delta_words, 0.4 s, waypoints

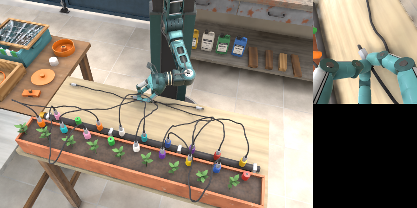R -82 924 795, -75 66 -10, 65 75 7, 0, tips 0 2 143, 10 6 150, -10 6 151. Base. Camera 982, 0 78 63, 100 0 0

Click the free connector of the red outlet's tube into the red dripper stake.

R right 102 up 55 near 29 tipnear 6 ccw 6 tipright 8 open 45t500519483i459476453m541476454 B500500500
